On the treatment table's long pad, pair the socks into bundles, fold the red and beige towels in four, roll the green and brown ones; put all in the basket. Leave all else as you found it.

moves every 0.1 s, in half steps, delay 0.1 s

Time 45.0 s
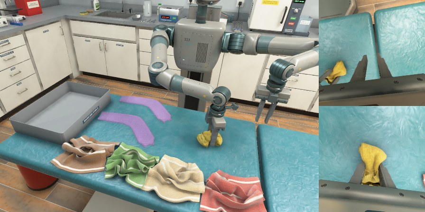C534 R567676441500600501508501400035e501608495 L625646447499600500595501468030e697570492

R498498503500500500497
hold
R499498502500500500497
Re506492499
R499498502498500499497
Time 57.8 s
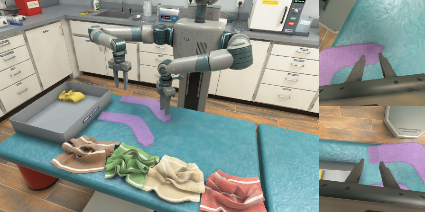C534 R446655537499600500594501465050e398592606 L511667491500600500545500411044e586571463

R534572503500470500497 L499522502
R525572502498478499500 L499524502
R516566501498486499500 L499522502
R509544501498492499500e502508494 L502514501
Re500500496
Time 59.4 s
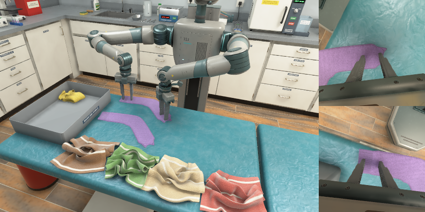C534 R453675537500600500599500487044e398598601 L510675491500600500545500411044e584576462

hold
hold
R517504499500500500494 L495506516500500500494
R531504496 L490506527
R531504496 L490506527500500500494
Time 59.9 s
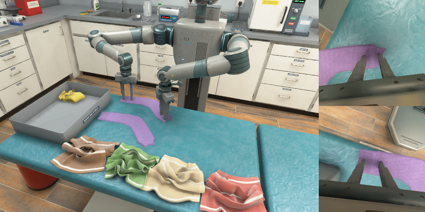C534 R454675537500600500599500487038e398599600 L510675493500600500545500411038e583577463

R520504499500500500494
L498506511500500500494
R506504502500500500494
L502506504501500498494
R503504502500500500494 L502506504
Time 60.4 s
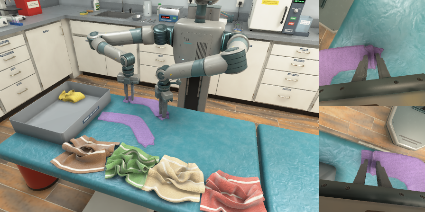C534 R457675536500600500599500487026e399599597 L508675495500600500545500411020e581577464

L503506502500500500494
R502504501500500500494
L503506502500500500495
R502504501500500500495
L503506502501500498497
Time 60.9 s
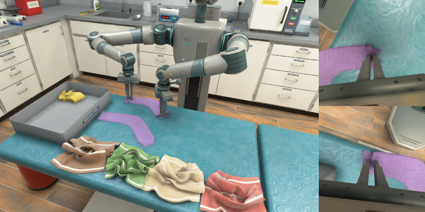C534 R457675536500600500599500487009e399599598 L508675495499600500545500411009e581577463

R502504501502500501497
L503506502500500500497
R500494500500500500497 L503494499
R499476497500500500500 L500478496
R498454489 L497456491500500500504
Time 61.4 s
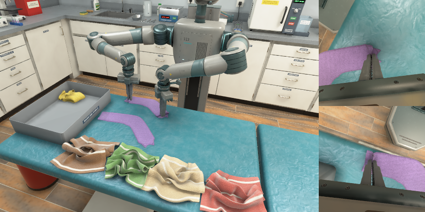C534 R457675536500600500599500487004e399599597 L508675495500600500545500411003e581577463

R496434481500500500504 L492434483
R492428471 L487430472
R488436464 L483436463e501466506
R482448455 L478450453
R477460444 L473458442
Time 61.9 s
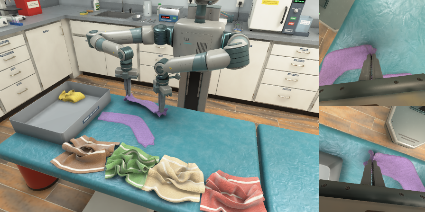C534 R454663530500600500599500487004e398596594 L505663489500600500545501411003e583570464

R471466434 L468466432
R468472424 L463472424
R466478421 L462478418
R464482419 L462484418e474512507
R465492422 L464492419e468516508
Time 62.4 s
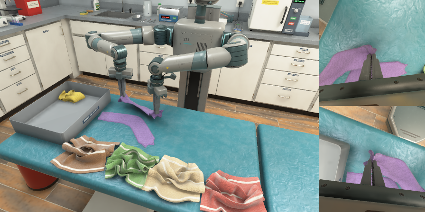C534 R447658516500600501599500487004e399595585 L498658474500600501545501411003e580571465

R465500422 L464502419e465520510
R466512423 L463512421
R466522423 L463522421
R470530426 L465530425
R471536431 L466536431
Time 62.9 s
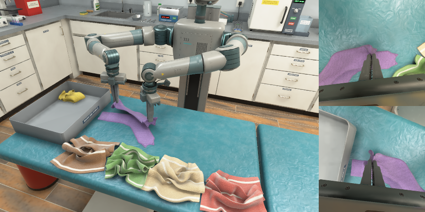C534 R440660501500600501599500487004e401597576 L490661458500600501545501411003e573576467

R474544440 L473544439
R478552450e513520465 L478552450
R483556460e511520472 L485558461
R490556472 L490556472
R495544482 L495544482
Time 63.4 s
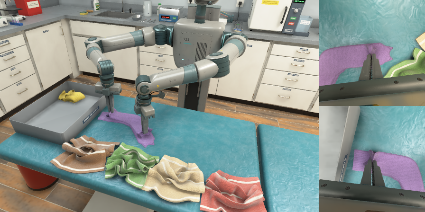C534 R436670491500600501599500487004e403600570 L485670449500600501545501411003e567584470

hold
hold
hold
R502500501
hold
hold
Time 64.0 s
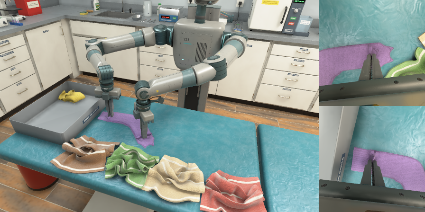C534 R435674489500600500599500487004e404602568 L485674447500600500545500411003e565588471

hold
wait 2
R486494503500500500540 L509494487500500500540
R472492506500500500540 L516492475500500500540
R471490505500500500540 L516492475500500500535
L513494484
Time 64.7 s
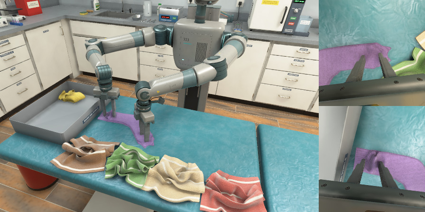C534 R432674490500600500599500487056e403602570 L486674444500600501545500411056e566589470

hold
hold
hold
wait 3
R503508502499500494500 L501508503505500503500
R503516502498500492500 L500516504508500505500
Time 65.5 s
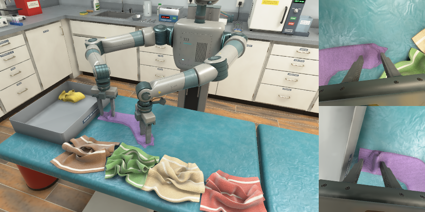C534 R431673490500600500599500487056e403602570 L486673443500600501545500411056e566589470

R502516501498500492500 L501518506508500505500
R502510501499500494500
hold
hold
hold
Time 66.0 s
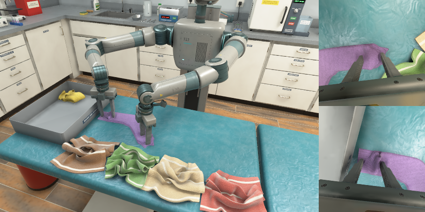C534 R431675490504600499599495487056e403603572 L486675444498600504545505411056e567591470

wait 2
R517504499501500498460 L496504514503500499460e487498508
R527504499501500498460 L489504524503500499460e486500510
R528504497501500498460 L488504526502500501460
R520504499 L496504517500500500490
L502504508500500500493
R504504500500500500490 L502504504500500500493
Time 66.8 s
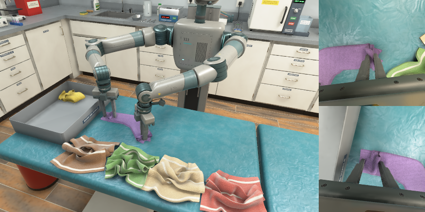C534 R434675490505600500599495487032e403603570 L485675447497600505545505411013e566590470

R501504503500500500492
R501504503500500500490
R501504503500500500495
R501504503500500500494
R501504503500500500494
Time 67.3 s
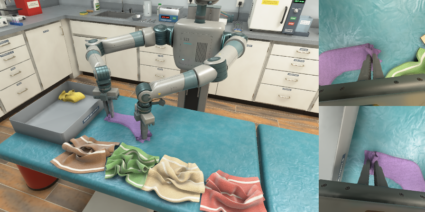C534 R435675489506600499599494487013e403603570 L484675447497600505545506411006e566590470

R501504503500500500494
hold
hold
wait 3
R516500498501500498500 L518504498
R530496493500500496500 L535502494
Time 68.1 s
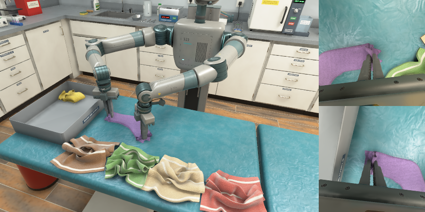C534 R435675489506600499599494487008e403603570 L484675447497600505545506411006e566590470

R551492488499500490500 L554498487
R560486484498500484500 L560492484
R555486485498500482500 L552484486
R543488489498500477500 L536474492500498500500
R528492494497500475500 L517458504500496500500
